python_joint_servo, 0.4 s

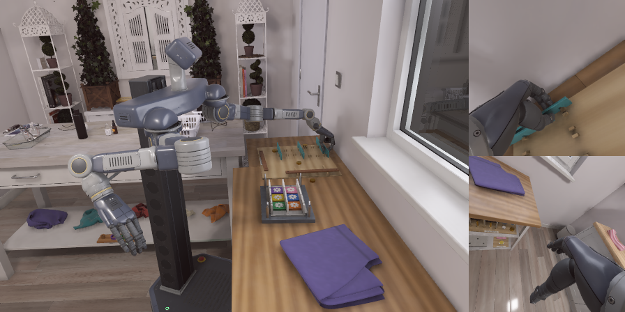R joints 45 101 89 111 -75 -115 -135, 140 -526 203, 0 0 -100, 96 -27 0, 96, tips 15 -12 123, 21 106 124, 4 106 125, -13 107 122, -28 104 102. L joints 67 74 -78 32 83 -47 -19, 540 668 43, 0 0 -100, -93 -37 0, 12, tips 15 -33 125, 24 -60 126, 6 -60 125, -10 -40 66, -21 -39 59. Torso joints 531. Base. Camera 716 -1077 755, -36 84 -40, 93 37 -5
right.servo_j([0.778, 1.760, 1.551, 1.933, -1.311, -2.007, -2.349])
right.gripper.move(0.096)
right.move_thumb(0.015, -0.012, 0.123)
right.move_index(0.021, 0.106, 0.124)
right.move_middle(0.004, 0.106, 0.125)
right.move_ring(-0.013, 0.107, 0.122)
right.move_little(-0.028, 0.104, 0.102)
left.servo_j([1.175, 1.287, -1.363, 0.567, 1.442, -0.814, -0.324])
left.gripper.move(0.012)
left.move_thumb(0.015, -0.033, 0.125)
left.move_index(0.024, -0.060, 0.126)
left.move_middle(0.006, -0.060, 0.125)
left.move_ring(-0.010, -0.040, 0.066)
left.move_little(-0.021, -0.039, 0.059)
torso.move(0.531)
base.move(0.000, 0.000, 0.000)

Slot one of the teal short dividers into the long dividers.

left.servo_j([1.176, 1.287, -1.364, 0.569, 1.440, -0.813, -0.322])
left.gripper.move(0.002)
left.move_thumb(0.015, -0.039, 0.125)
left.move_index(0.024, -0.054, 0.126)
left.move_middle(0.006, -0.055, 0.125)
